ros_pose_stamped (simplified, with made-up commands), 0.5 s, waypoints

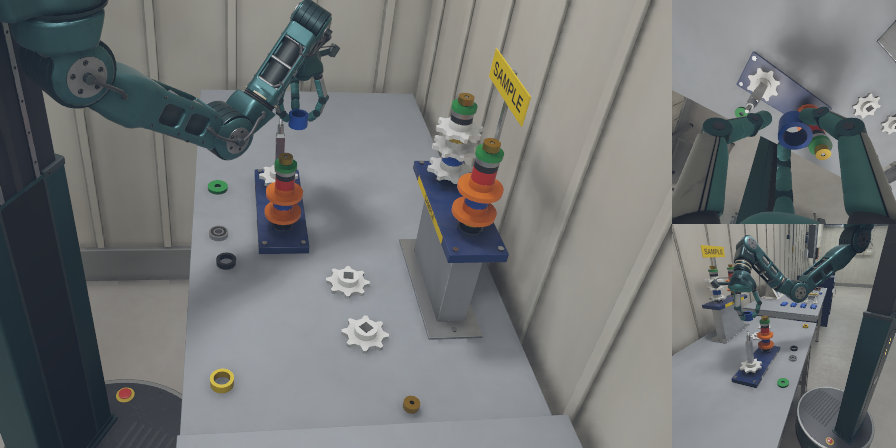R 246 490 252, 0 -1 -100, 54 -84 0, 41, tips 0 -25 152, 26 15 154, -26 15 154. Base. Camera 728 -744 995, -22 75 -62, 93 35 9
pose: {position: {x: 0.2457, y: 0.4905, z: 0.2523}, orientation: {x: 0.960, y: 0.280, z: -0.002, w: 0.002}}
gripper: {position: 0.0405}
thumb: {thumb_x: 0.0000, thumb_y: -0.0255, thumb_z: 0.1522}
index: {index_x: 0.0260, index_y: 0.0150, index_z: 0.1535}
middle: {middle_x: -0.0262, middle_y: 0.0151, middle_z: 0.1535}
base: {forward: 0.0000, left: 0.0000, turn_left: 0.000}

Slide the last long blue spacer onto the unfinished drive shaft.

pose: {position: {x: 0.1856, y: 0.5312, z: 0.2424}, orientation: {x: 0.932, y: 0.362, z: -0.003, w: 0.000}}
gripper: {position: 0.0257}
thumb: {thumb_x: 0.0000, thumb_y: -0.0252, thumb_z: 0.1520}
index: {index_x: 0.0136, index_y: 0.0083, index_z: 0.1487}
middle: {middle_x: -0.0136, middle_y: 0.0083, middle_z: 0.1487}
base: {forward: 0.0005, left: 0.0000, turn_left: 0.000}
